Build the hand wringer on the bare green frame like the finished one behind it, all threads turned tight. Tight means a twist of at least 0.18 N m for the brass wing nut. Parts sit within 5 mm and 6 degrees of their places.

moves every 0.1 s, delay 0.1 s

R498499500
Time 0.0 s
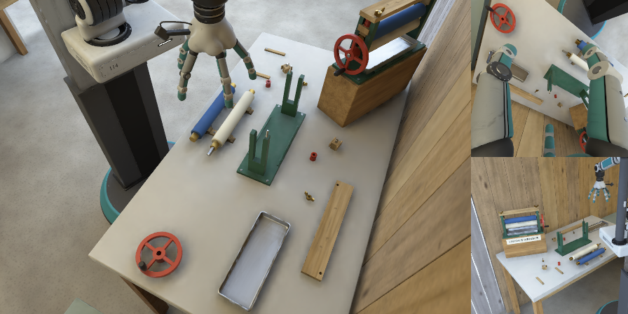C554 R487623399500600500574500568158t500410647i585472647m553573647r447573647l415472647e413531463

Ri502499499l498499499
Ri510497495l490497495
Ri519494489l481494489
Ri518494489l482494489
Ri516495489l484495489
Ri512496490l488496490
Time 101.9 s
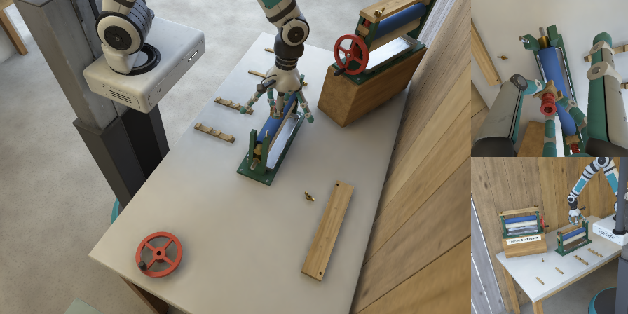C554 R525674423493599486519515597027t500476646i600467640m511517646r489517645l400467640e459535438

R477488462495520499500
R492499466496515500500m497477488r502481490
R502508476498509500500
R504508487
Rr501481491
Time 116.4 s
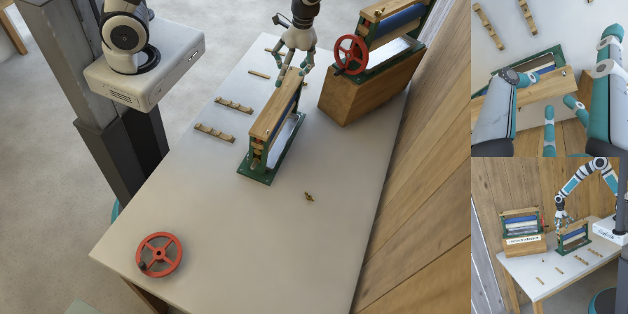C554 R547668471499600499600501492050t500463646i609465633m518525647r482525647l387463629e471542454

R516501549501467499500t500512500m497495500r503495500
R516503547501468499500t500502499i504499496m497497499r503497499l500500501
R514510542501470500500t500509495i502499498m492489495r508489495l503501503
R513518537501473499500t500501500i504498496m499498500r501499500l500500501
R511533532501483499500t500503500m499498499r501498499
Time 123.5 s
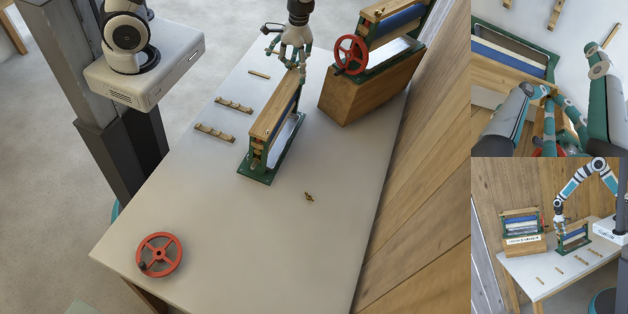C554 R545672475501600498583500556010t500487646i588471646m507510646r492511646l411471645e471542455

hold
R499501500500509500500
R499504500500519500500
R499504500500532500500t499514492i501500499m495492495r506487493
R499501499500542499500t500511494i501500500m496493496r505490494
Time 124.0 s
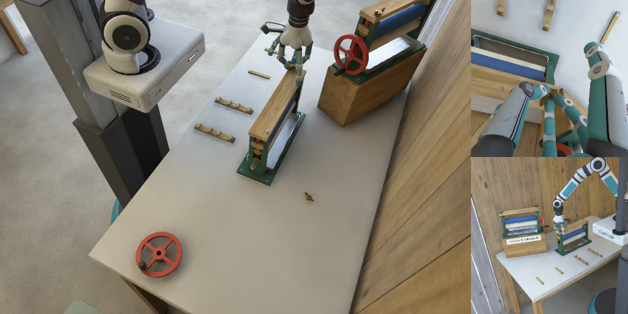C554 R545674476500600498595500532010t500487646i588471646m507510646r492511646l411471645e472543455

R499500500500544499500t500504498i501500500m498498499r502496498
R499500500500538500500t500499500i499500500m499501500r499500500
R499500500500523500500i499500500m500501500r499501500
Rt500499500i499500500m500502500
Rr499501500
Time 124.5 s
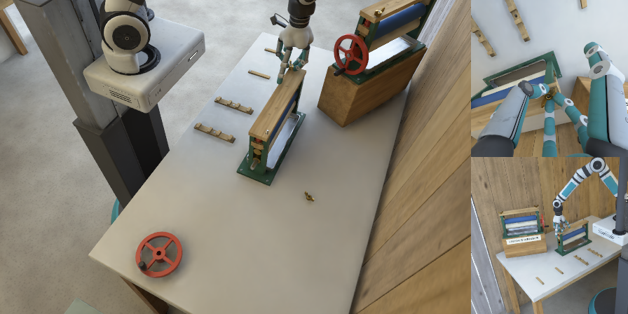C554 R546674476500600498598500480013t500485647i588471645m508511646r491513646l411471645e473543455

R498499499501500500500t500497500m502503500r498502500
Rt500496499m502504500r497503499
Rm502503500
R499499500t500499500i510497495m501501500r499500500l490497495
R502498503500498500500t500497501i513496493m503503501r498502501l487496492
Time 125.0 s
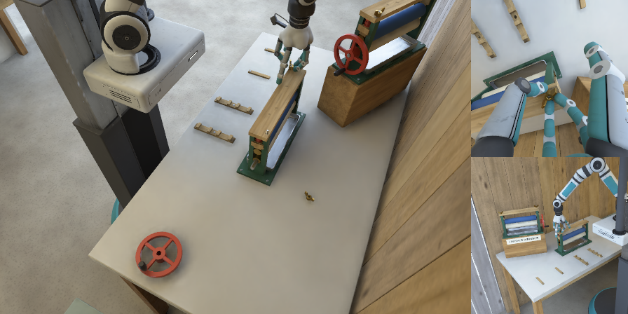C554 R546674476500600499598500480021t500481646i589471645m510514646r488515646l409471645e473543455

R506496508501496500500t500494501i517495490m505506501r497505501l484495489
R514496508501494499500t500490500i515495490m506508500r495508500l485495489
R521497505501492499500i512496491m505507500l490497492
R522499496501492500500i508497493r497504500l494498495
R519499488500492500500l496499497
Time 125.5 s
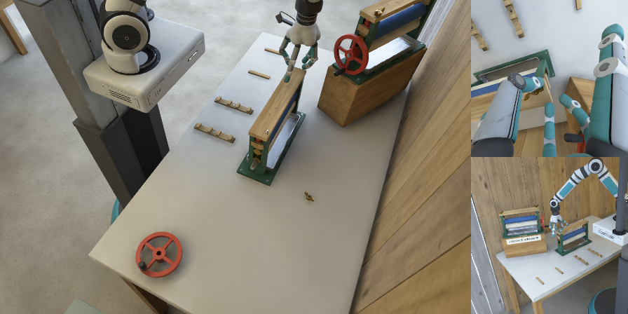C554 R554673478500600500600500491042t500468647i611464631m516522646r484522646l391465632e477546456

R508499482500491499500
R495499477500490500500t500504498i503499497l498499498
R483499483500491500500
R477500495499491500500t500499501
R478500510499491500500t500497502
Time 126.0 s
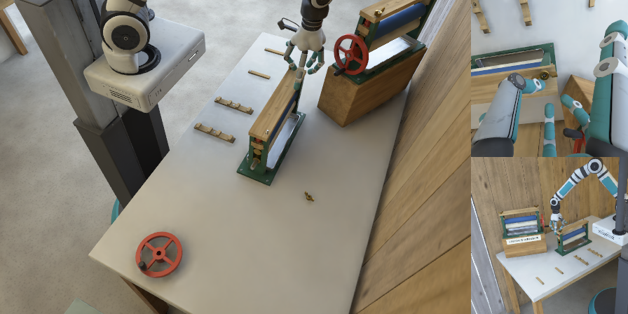C554 R552673471500600500600500506039t500475645i612464630m517523646r483523646l391464632e476544453

R485499520500491500500t500496502l498499498
R497499523500491500500
R509499520500492500500t500497501l498499498
R517499511500492500500l496499496
R519499500501492500500t500501500
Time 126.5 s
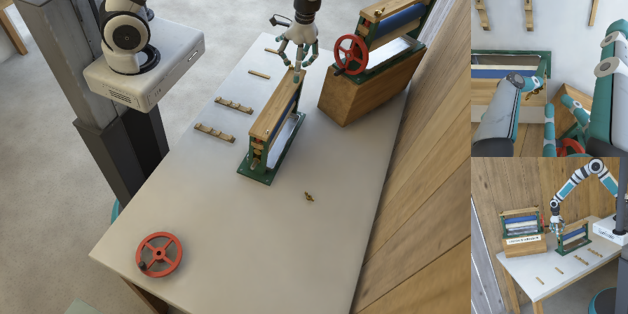C554 R552673481499600499597501522043t500468648i612464630m517523646r483523646l391464633e477546457

R515499489501491499500t500503499
R507499480500491499500t500504499l497499498
R494499478500491500500t500503499
R483499483500491500500l496499496
R477500495500491500500t500499501
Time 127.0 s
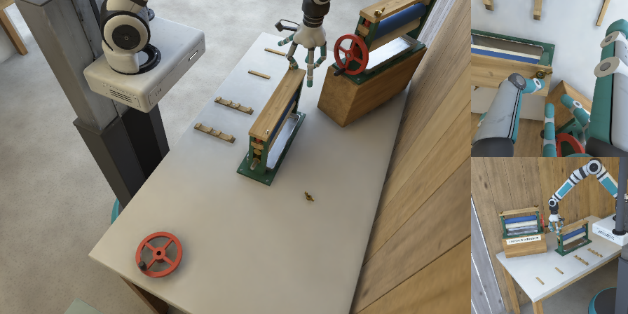C554 R554673474500600500593500537039t500475645i612464630m517523647r483523646l389464631e477546455

R476500507500491500500
R484499517500492500500t500496502
R494499523500492500500
R506499520500492500500
R515499514500491500500
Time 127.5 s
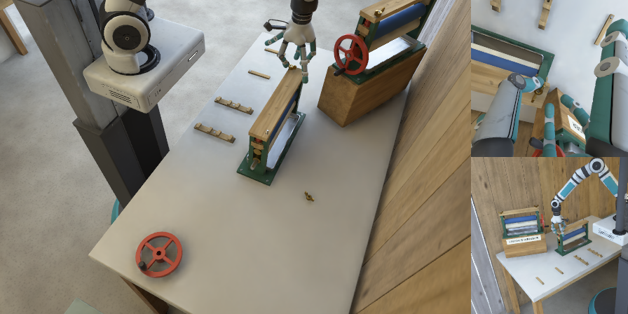C554 R549673482500600500586500552043t500469648i612464630m517523647r483523646l387463629e475545458

R518499501500491500500t500502499
R516499491501492499500
R508499481500492499500t500503498
R497499477500491500500t500502499
R486499483500491500500
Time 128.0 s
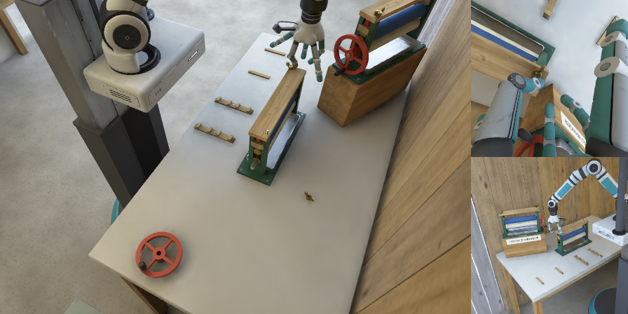C554 R555673478500600500577500564039t500474645i612464630m517523647r483523646l387463629e478546456

R477500492500491500500t500498501
R476499505500491499500t500496501
R480499515500491500500
R491499521500492500500t500496501
R502500522500492500500
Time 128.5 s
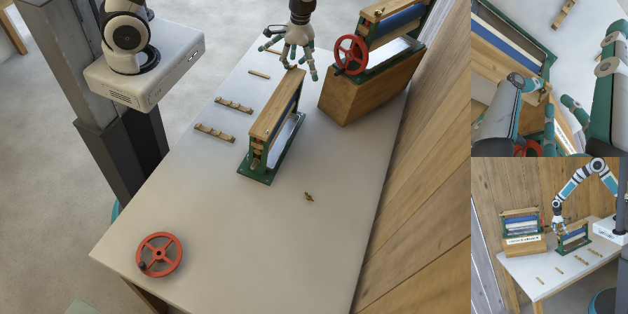C554 R546673481500600500565500576042t500470647i612464630m517523647r483523646l387463629e473543457

R513500514500492500500
R519499504500492500500t500503500
R516499491501491500500t500504499
R512498480501491499500t500504499
R499499478500491499500
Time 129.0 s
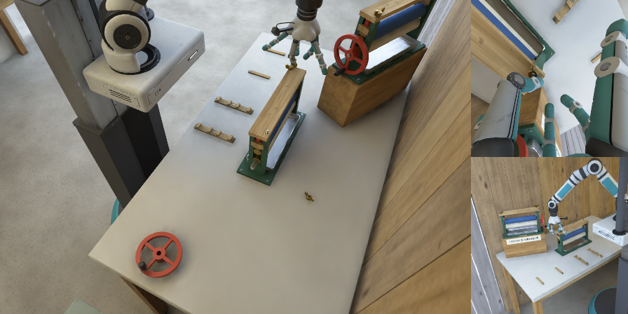C554 R553673482500600500553500585040t500473646i612464630m517523647r483523646l387463629e477546458

R487499481500491500500t500499501
R477500491500491500500
R474499502500491500500t500496502
R479499512500492500500t500496501
R487499516500493500500t500499500i501500499m500499500
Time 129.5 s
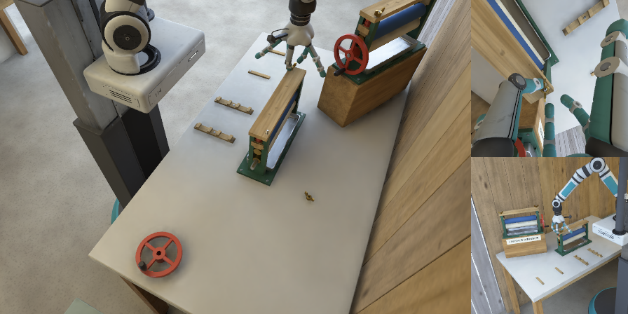C554 R545673480500600500539500592041t500471647i612464630m517523647r483523646l387463629e472543456

R497501501500496500500m497497500r502497500
R505503480m497496500
R505502476m497496500r503497500
R502500487m497496500r503497500
R499499498t500501500m500499500r501500500l500500501
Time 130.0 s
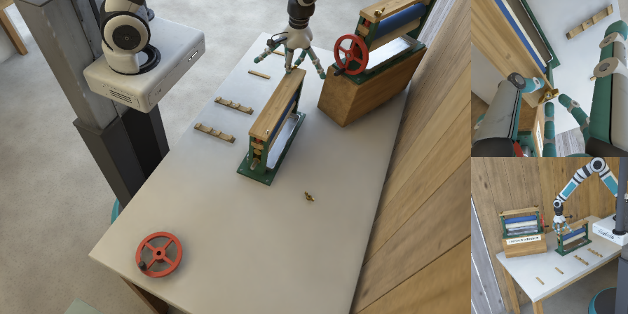C554 R545674475500600500535500594035t500472647i611464631m514519647r486520646l387463629e472543455

Rt500508497i500500499m497496497r503496498l503501503
Rt500502500i502499498m499499500r501499500l501500501
Rt500504500r501498500
Rt500502501r500499501
R499499499500503500500t500504501m498497501r502497501
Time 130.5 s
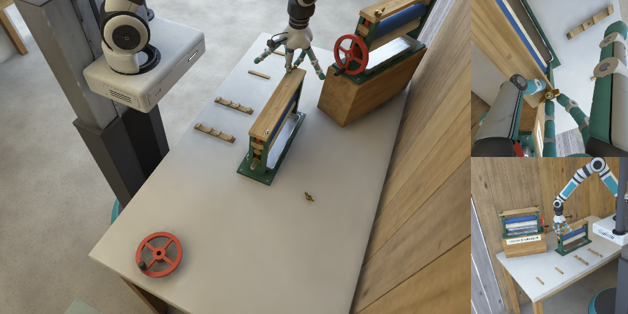C554 R545674475500600500535500594028t500477646i612464630m512517647r488517646l389464631e473543455

R499499499500510500500t500504500m497496500r502497500
R499499499500522500500t500504500m497496500r503496500
R498499500500537500500t500505500m497495500r503496500
R498499500500548500500t500504500m497495500r503496500
R498499500500551500500t500505500m497495500r503496500
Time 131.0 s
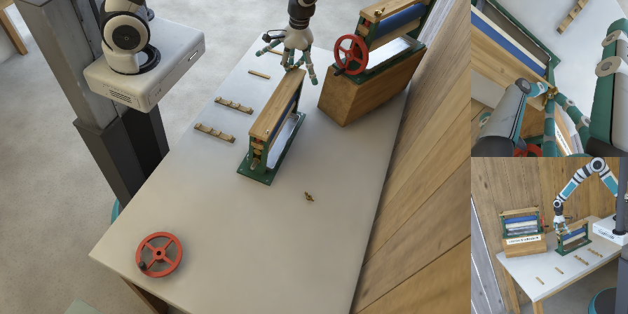C554 R545674475500600500576500565016t500483647i613463629m509512647r491514647l389464631e473543455

R499499499500551499500t500505500m496495499r500499499
R498499498500551500500t500502500m498498499r500497499
R498499499500551500500t500510493i499501501m493491493r505489493l500500499
R498500499500551500500t500519486i496501504m487484486r511481487l502501502
R498499499500551500500t500525481i493502506m484479481r514476482l505502504
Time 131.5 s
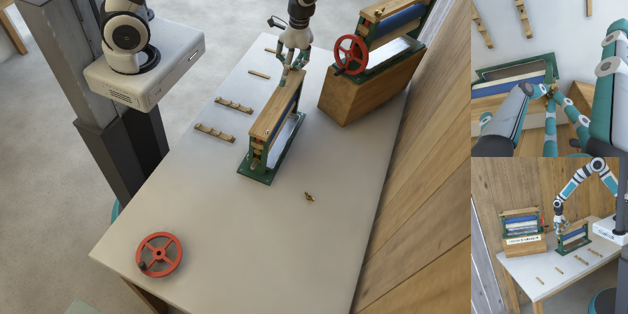C554 R546674475500600500597500477010t500486646i611464631m508509647r495513646l391465633e473543455

R498498498500552500500i492502506m484481483r509478486l506502505
R498498499500552500500t500523483i493502505m483482483l506502505
R498498499500552500500i494502505m481483483r504479488l506502505
R498498499500551500500i494502504r503478488
R498498500500552500500i494502504r502478488
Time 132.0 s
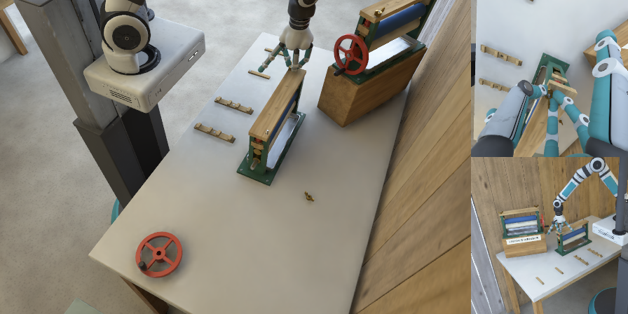C554 R546674475500600500539500408009t500487645i601467639m510507646r499513645l399467639e473543455

R498498500500552500500
R498498500499552500500t501523483i496502502r502478487
R498498500499552499500t501523483i496502502
R498498500500552499500
R498498500500541500500t501523483i495501502r501477487
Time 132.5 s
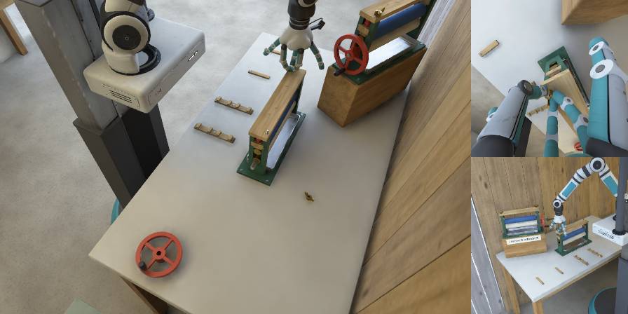C554 R546674475500600500449500414009t500487645i594470643m510507646r500513645l400468640e473543455

R499498500500521500500t501523483i495501502m479484482r499477488
Rt502523483r498476488
Rt502523483r497476488
Rt502523483r497476488
Rt501512492m489491492r500487494
R499497500t500499500i501500500m499500500r501500500
Rm500501500r500501500
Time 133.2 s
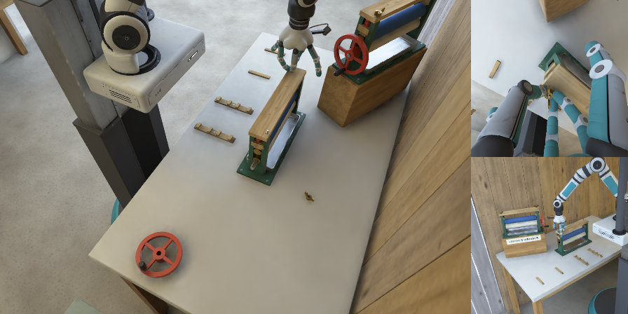C554 R545674475500600500435500424010t500486645i589471645m510507646r500513645l400468640e473543455

R499497500r499500500
Rt500500499m499501499r498500499
Rt500499499i499500500m499501499
R500491498t500497499m500502499r496501499
R501479495t500497500r496501500
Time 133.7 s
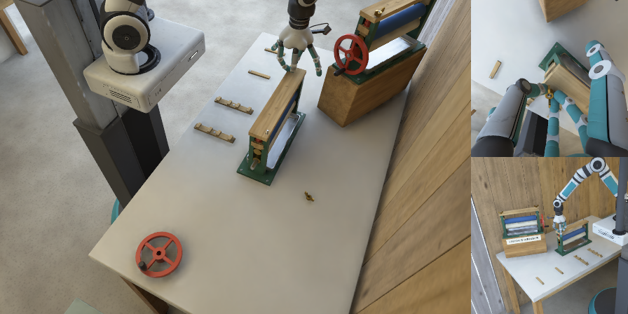C554 R546673475500600500434500425017t500483645i589471645m512509646r499516645l400468640e472542454

R509476484500501500500t500497500m501503500r496501500
R521486466500502500500t500494500i511497494m503507500r493503501l494498496
R529496453500503500500t500496501i513496492m502507500r492503501l491497493
R530501447500503500500i517495490m501506500r493502501l491497493
R527501445500503500500t500500501i514495490r495501501l493498494
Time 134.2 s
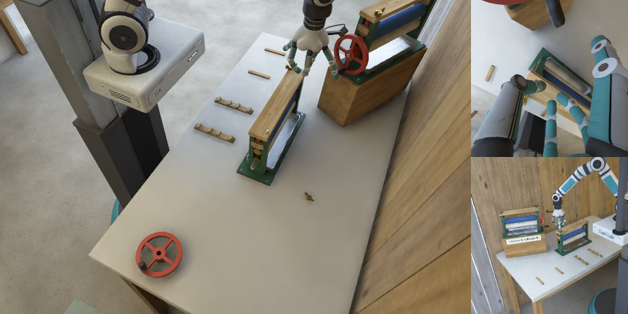C554 R557667457500600500431500427028t500477646i601467638m514516646r490519645l394465635e476544447

R522501443500503500500i511497492
R517501441499503499500i505498495r498500501l496499497
R512504440499503499500m500501500
R506512442499503499500i503499497l496499496
R501524446500503500500i502499498l497499497
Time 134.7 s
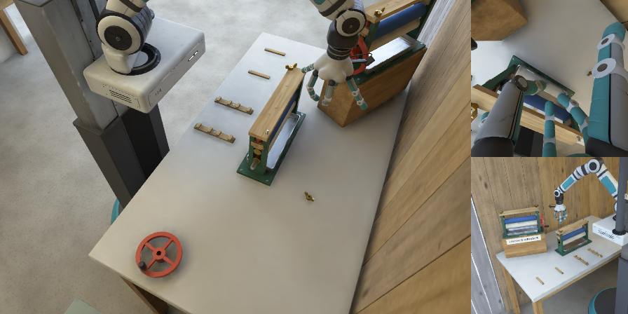C554 R566670426500600500427500431030t500477646i609464633m514518646r487519646l389464631e483549436

R496536453500503500500
R494545460499503499500i504499496
R491549465499503499500
R490550467499503500500
R490550468500503500500i503499497
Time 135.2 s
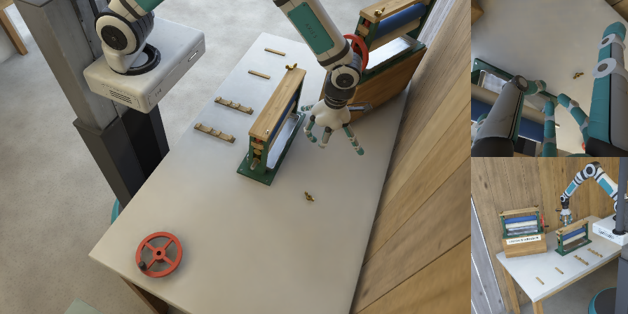C554 R564694405499600500424500435030t500477646i610464632m514518646r487519646l387464629e493561424

R491550469500503499500
R492544472499503499500
R493535477499502499500
R495522485
R497510493500501500500
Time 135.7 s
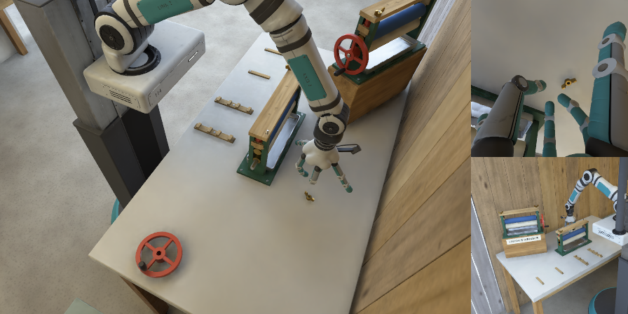C554 R561715392500600500421500439030t500477646i610464632m514518646r487519646l387464629e499574415

hold
hold
hold
R497504490
R496510480
R495518475
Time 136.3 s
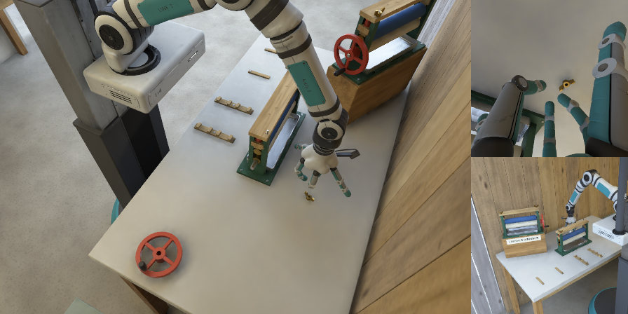C554 R560717389500600500421500439030t500477646i610464632m514518646r487519646l387464629e500577412

R496522477
R497523486
R498519494
R498511499
R499503500
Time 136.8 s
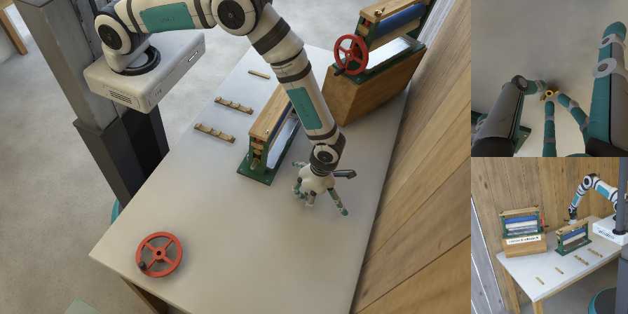C554 R559728381499600500421500439030t500477646i610464632m514518646r487519646l387464629e502585407

hold
Rt500501500m499500500r501499500
Rt500504500m497497500r503496500
Rt500504500
Rt500504500m498497500r503496500
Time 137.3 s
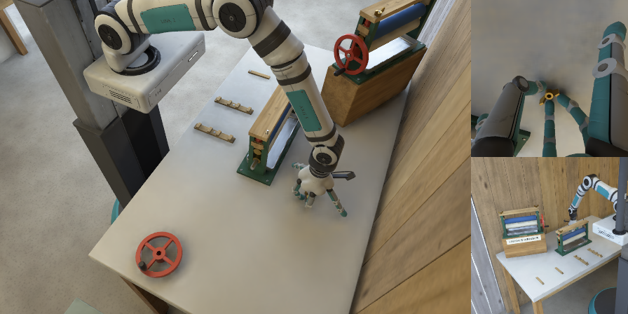C554 R559728381500600500421500439025t500480646i610464632m512517646r488517647l387464629e502585407

Rt500504500m498496500r503496500
Rt500504500m498496500r503496500
Rt500504500m497496500r503495500
Rt500505500m497496500r503495500
Rt500503500m497496500r502497500
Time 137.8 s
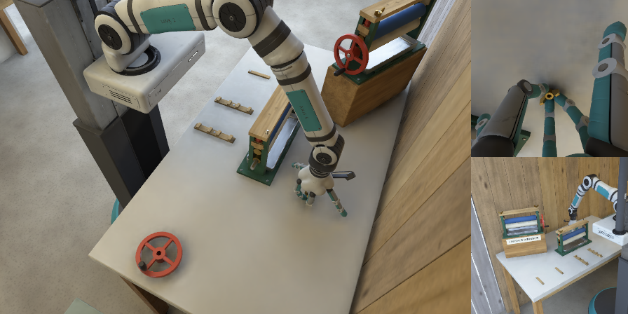C554 R559728381500600500421500439014t500485647i610464632m509512647r492512647l387464629e502585407

Rt500499500m497496500r500500499
Rt500505497m498497498r503495497l501500501
Rt500513493i499500500m494492494r507490493l505501504
Rt500520488i497501503m491488490r511485490l506502505
Rt500520487i494502505m491487490r511485489l506502505
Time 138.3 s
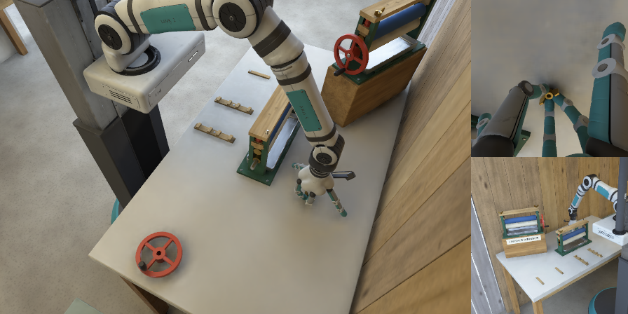C554 R559728381500600500421500439010t500486646i607465634m507510646r493511647l391465632e502585407

Rt500519488i495502504r510484489l506502505
Rt500514492i495502504m494492494r506487492l506502505
Rt500513493i495502503r505487493l506502504
Ri496501503l506502504
Rt500514492l506502504
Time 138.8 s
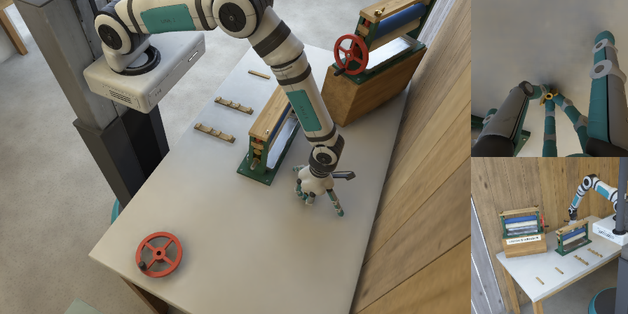C554 R559728381500600500421500439010t500486647i600468640m507509646r493511647l399467639e502585407

R499497500i496501502m494493495l507502504
R499488500i499500501l507502504
R499477500500498499500
R499468499500488499500i498501501m495493495r506487492l506502503
R498465500500478500500i499500501
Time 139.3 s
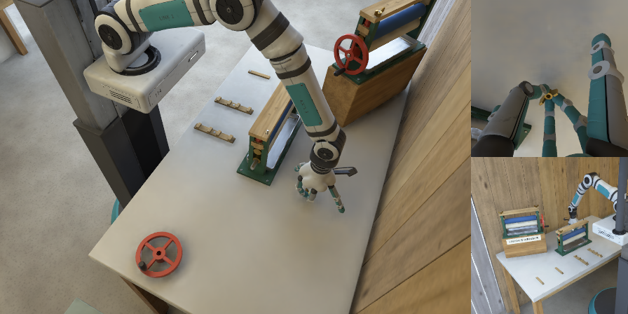C554 R559720381501600500425500434010t500486647i598468641m507510646r493511647l408470644e500579408

R499463500500472500500t500515491m495492495r507486492
R499462500500470500500t500517489i499500500m494490493r508485490
R499461499500469501500t500519488i501500499m493489492r508484489
R499461499500469501500t500519487i501500499r509483488
R499461500500469500500i498501501m492489492
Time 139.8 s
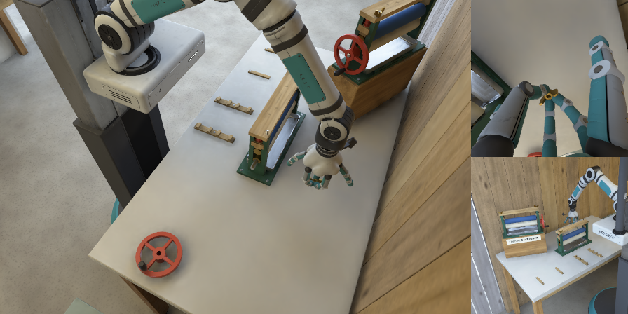C554 R559700381500600499471499404009t500487646i597468641m507509645r493511647l411471645e493566412

R497462501500469500500
R495464502500469500500
R493467503501469500500t500519488i497501502r508482488
R489471506501469501500
R486474507500469500500
